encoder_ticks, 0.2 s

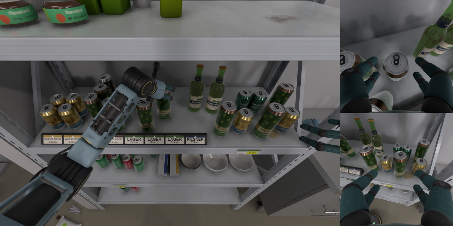R joints -8 22 57 137 68 -95 70, 396 -427 221, 83 18 -53, 20 -98 0, 76, tips 19 -46 131, 19 46 131, -19 46 131, -19 -46 131. L joints 47 9 -36 91 20 -78 110, 647 33 169, 69 -25 -68, -34 -94 0, 76, tips 18 46 131, 19 -46 131, -19 -46 131, -19 46 131. Torso joints 934. Base. Head 0 45. Camera 135 -2 556, 70 0 -71, 0 -100 0
1959,2303,2700,3605,2823,972,2841,76,19,-46,131,19,46,131,-19,46,131,-19,-46,131,2585,2149,1642,3081,2280,1155,3299,76,18,46,131,19,-46,131,-19,-46,131,-19,46,131,934,0,0,2048,2048,2561

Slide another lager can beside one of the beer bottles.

1959,2302,2702,3606,2825,970,2841,76,19,-46,131,19,47,131,-19,47,131,-19,-46,131,2594,2131,1636,3015,2281,1179,3285,76,19,47,131,19,-47,131,-19,-47,131,-19,47,131,934,0,0,2048,2048,2560
